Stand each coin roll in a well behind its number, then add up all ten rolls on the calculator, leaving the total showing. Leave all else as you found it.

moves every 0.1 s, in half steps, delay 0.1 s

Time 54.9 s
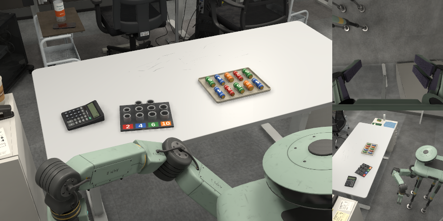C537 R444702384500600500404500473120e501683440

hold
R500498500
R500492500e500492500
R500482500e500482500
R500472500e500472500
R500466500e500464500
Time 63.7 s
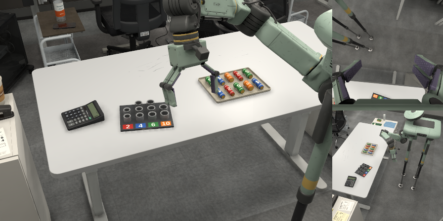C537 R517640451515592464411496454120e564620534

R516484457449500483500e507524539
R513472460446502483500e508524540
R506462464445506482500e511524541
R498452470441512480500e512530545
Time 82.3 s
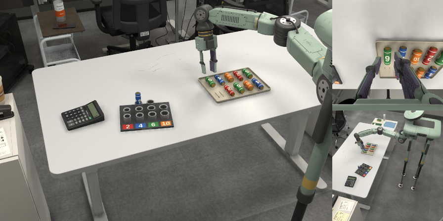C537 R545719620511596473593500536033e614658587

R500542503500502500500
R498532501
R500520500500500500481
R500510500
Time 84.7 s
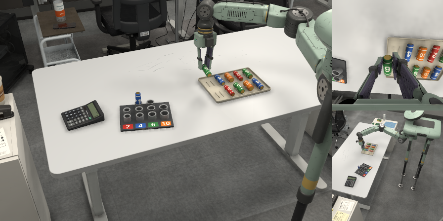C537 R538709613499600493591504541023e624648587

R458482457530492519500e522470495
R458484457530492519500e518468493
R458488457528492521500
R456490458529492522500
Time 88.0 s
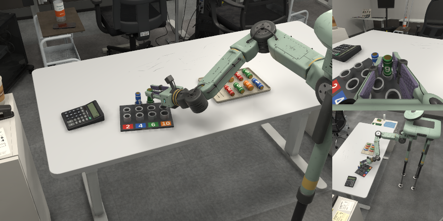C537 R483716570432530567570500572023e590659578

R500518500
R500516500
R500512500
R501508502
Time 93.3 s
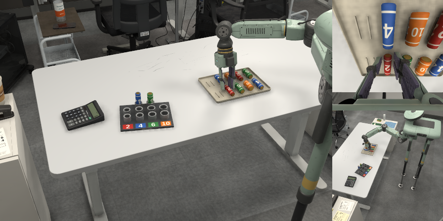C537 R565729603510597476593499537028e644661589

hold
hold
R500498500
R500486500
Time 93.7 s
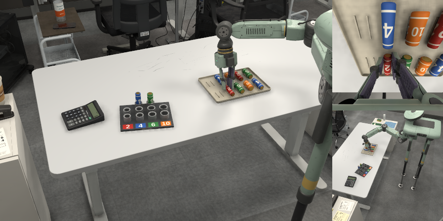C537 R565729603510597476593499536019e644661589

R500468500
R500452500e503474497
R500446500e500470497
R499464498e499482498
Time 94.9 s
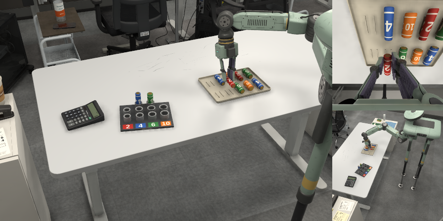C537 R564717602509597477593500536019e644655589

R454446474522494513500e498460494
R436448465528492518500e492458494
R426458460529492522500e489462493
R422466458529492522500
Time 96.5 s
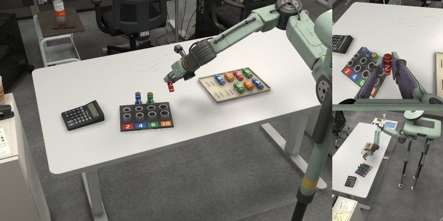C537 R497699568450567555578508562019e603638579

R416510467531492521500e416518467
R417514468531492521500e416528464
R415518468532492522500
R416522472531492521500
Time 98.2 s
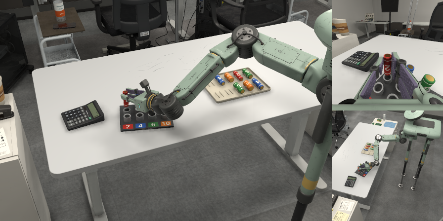C537 R460710557431526567570501572019e570655561

R500528500503500500500
R500516500
R502514499
R500514500
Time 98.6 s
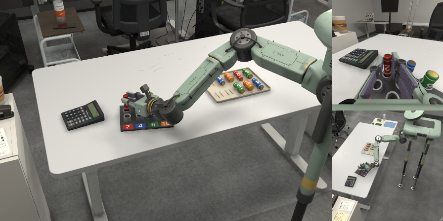C537 R460715557431525568570499571019e569658561

R501518502
R500520503
R500516503
R500514503
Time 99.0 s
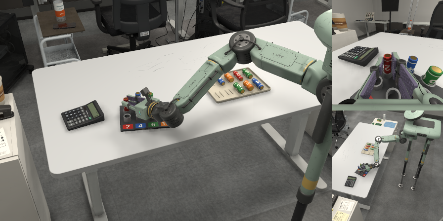C537 R460719556431525568570500572019e568661560

hold
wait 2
R500500503502500499515
R500500503502500499514
hold
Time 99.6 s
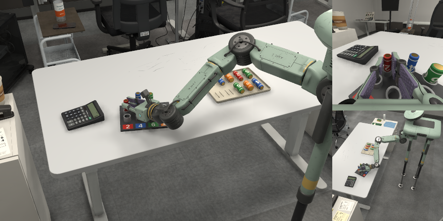C537 R460720556431526567570499572019e568662560

hold
hold
hold
hold
hold
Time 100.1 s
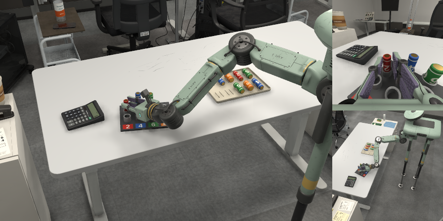C537 R460720557431526568570499572028e568662560

hold
hold
R505492493
R512476487e505476503
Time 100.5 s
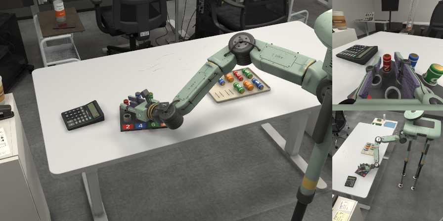C537 R460720557431525568570499572033e568662560

R525454489496500498500e516458513
R534436500490502495500e531444524
R546434516484506490500
R560448536476508484500
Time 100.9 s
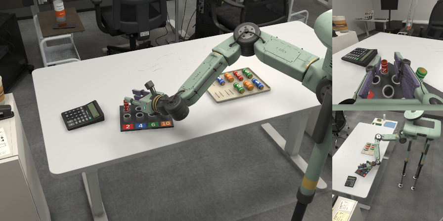C537 R466709555432530567570501571033e571654563

R570464548470508481500
R575474554469508479500
R574484555469508479500
R573488558468508478500e584468536
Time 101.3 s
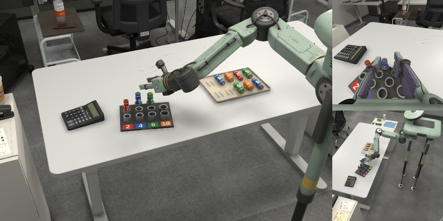C537 R481702565442553562575505566033e587644573

R576492558468508478500e581472530
R576496558468508478500e583482529
R575500557467508480500e576492524
R573502558467508480500
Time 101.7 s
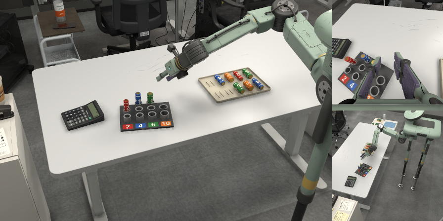C537 R497701578455574550579508560033e605638580

R575502560468508478500
R575504560468508478500
R575508557469508479500e550512512
R573510558469508479500e543514510
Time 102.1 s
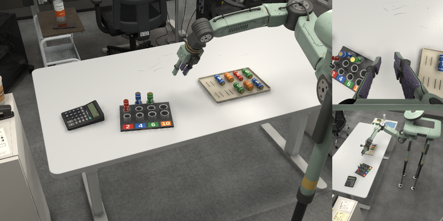C537 R513701590470590533584509553033e620639585

R575512560469510479500e535518510
R572514557469508479500e525520508
R573514558469508479500e519522507
R576516558468508478500e511524507
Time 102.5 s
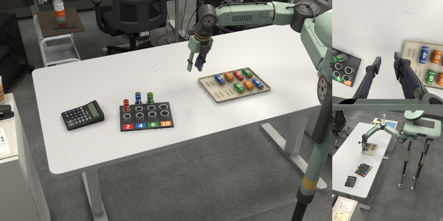C537 R529704603486598512588507546033e628643587

R572520557469508479500e500524506
R572524557469508479500e491526505
R568526552472508479500e481528506
R562530547475508480500e479530503
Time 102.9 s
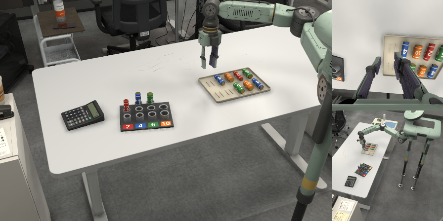C537 R546708615501599488592504540033e629649588

R551534541479506484500e477528501
R537536531489502491500
R525532520496500495500
R513524510
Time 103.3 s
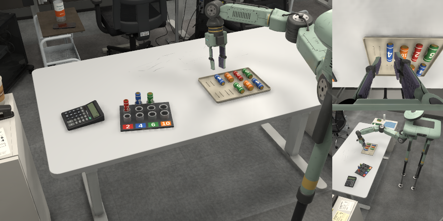C537 R556716623509596475593500536033e625655589

R504516505
hold
hold
R500500500
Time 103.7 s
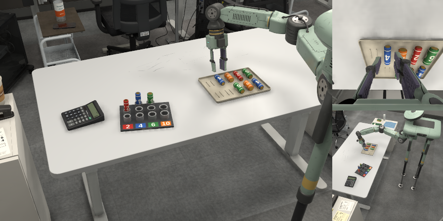C537 R557718624510596475593500536033e625657589

hold
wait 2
R499516498
R500534497499502498500
R502544499
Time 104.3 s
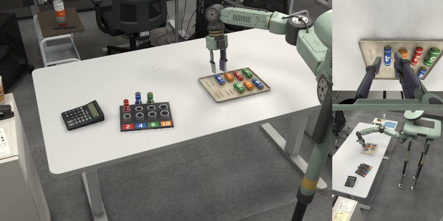C537 R557721624510596475593500536033e625658589

R500542503e497516500
R498532501
R500520500500500500479
R502510499
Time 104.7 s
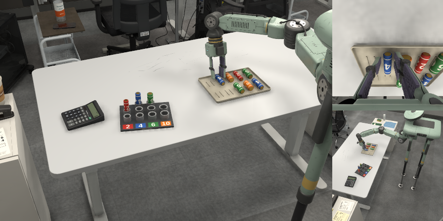C537 R556729624510596474593499536033e625661589

hold
hold
hold
hold
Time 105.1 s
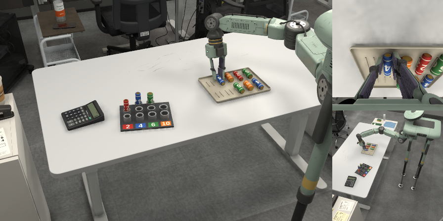C537 R557730624510596474593499536021e625662589

R500496500
R500484500
R500468500
R500452500
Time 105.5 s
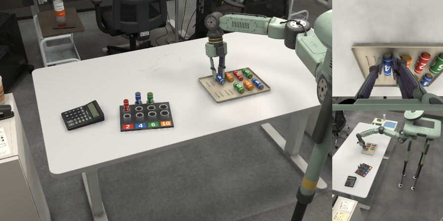C537 R557727624510596474593499536021e625662589

R500448500
R500464500
Re499488498
hold
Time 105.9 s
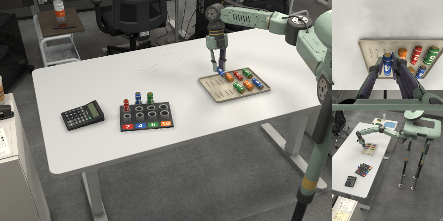C537 R557719624510596474593500535021e625658589

hold
R495476494503498503500
R487452488508498506500
R472442474519496513500
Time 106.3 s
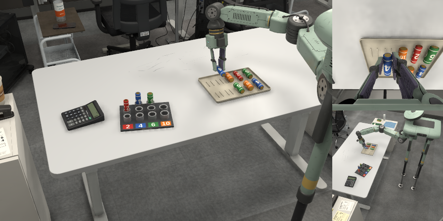C537 R556716623509597476593500536021e626656589

R458446460526494518500e540454495
R447452450530492519500e538454492
R445462447528492521500e526466494
R438470443529492522500e520470493
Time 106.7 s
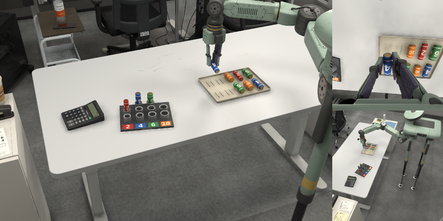C537 R546705614497600496591504541021e633647588

R438476443529492522500e508472493
R439480444530492519500e499474493
R436484441531492521500e492478494
R435488442529492522500e482480494
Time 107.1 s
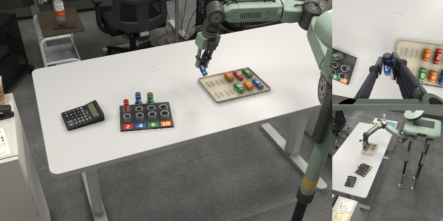C537 R533700602481596519587508548021e635641586

R435490442529490522500e474480494
R435492442531490521500e464480492
R435496442530492519500e456506498
R432498442531492521500e447528503
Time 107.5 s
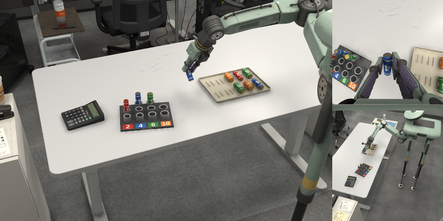C537 R519699589465586538583509556021e629636585

R431498444531492521500
R432500442531492521500
R433504444531492521500
R433508447531492521500
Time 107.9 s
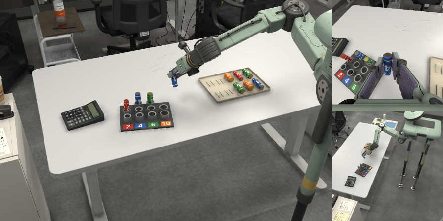C537 R504699577450568554578507562021e616640584

R432510448531492521500
R430514449531490521500
R430518455531492521500
R431524459528492521500
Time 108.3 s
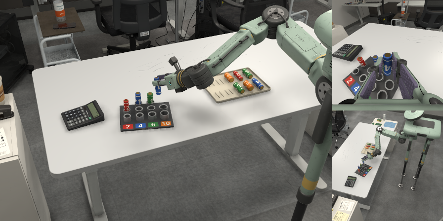C537 R489701566437546563572504569021e598645579

R435528464526494518500e422538461
R447528475518496511500e439530465
R457526484510498505500
R472522495
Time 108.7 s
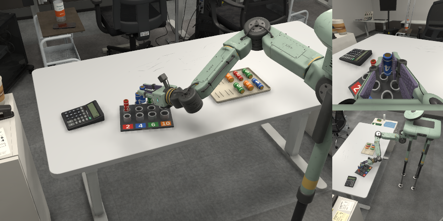C537 R475707558431528566569501572021e582653572

R484516500
R493508501
hold
hold
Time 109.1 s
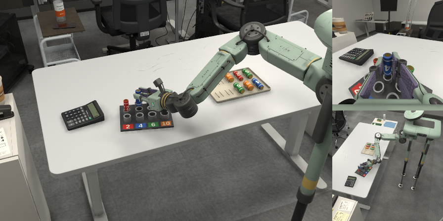C537 R472710558431528567569500572021e578656569

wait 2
R500512500
R500526503
R500526503
R500518500
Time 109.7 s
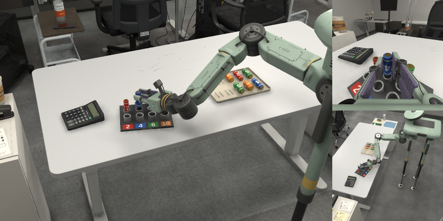C537 R472713558431528567570500572021e578658569

R500512497
R502512499502500499500
R500516500
R500520500
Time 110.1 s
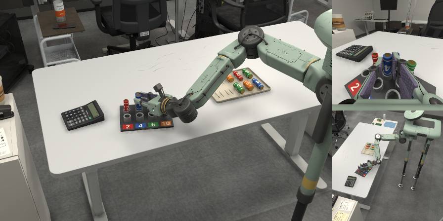C537 R472716558431527567569500572021e577661569

R500518500
R500512500
R500506500
hold
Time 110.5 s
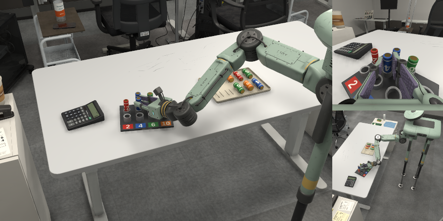C537 R472720558431528567569500572021e577663569

hold
hold
R500500500500500500514
R500500500500500500512
hold
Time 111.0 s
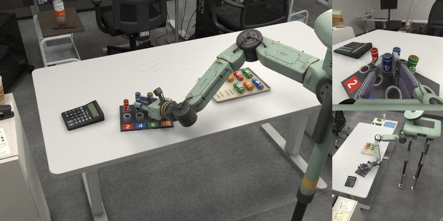C537 R472720558431528567569500572022e577663569

hold
hold
hold
R506490495
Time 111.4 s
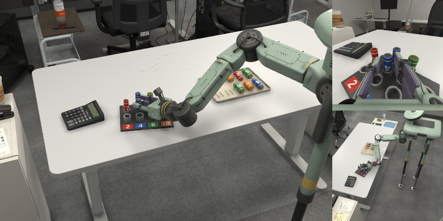C537 R472720558431528567569500572033e577663569

R514476488
R528458489497500500500e519464513
R544444499490502495500e534450521
R557448514482504489500e553448531
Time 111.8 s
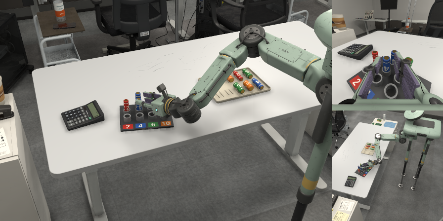C537 R477714556431529566569500572033e578659570

R567464529476506484500
R574478537472508479500
R578486542469510479500
R580490542469508479500
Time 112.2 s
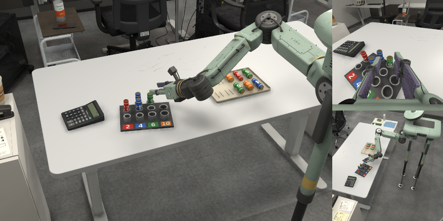C537 R491706562439549562573504568033e593649578

R578496542469508479500
R579498543468508478500e588478522
R579498543468508478500e587480518
R578500542469508479500e584490515
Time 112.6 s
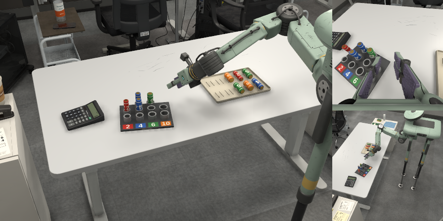C537 R508705571452571552578508562033e612644584

R578502542467510480500e581498512
R576504543467510480500e572502507
R577506544468508478500e568504505
R578508542468508478500
